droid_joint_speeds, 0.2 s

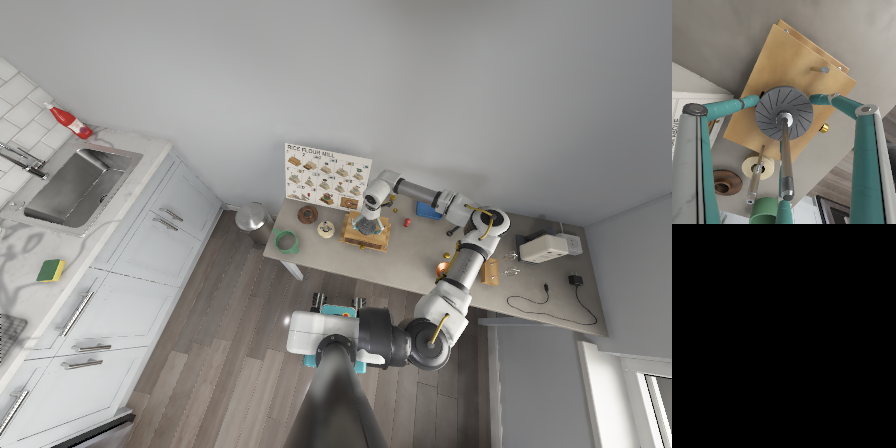R joints 92 37 -105 98 -91 77 68, 488 -96 88, -1 -1 -100, -99 12 1, 85, tips 0 -49 199, 43 25 199, -41 25 199. Torso joints 435. Base. Camera 42 -1 1077, 40 5 -91, 11 -99 0

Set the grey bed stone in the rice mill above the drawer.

[-0.01, 0.00, 0.00, 0.00, -0.01, -0.01, 0.00, 0.49, 0.000, -0.018, 0.000, 0.018, 0.014, 0.000, -0.021, 0.012, 0.000, 0.000, 0.000, 0.000, 0.00]
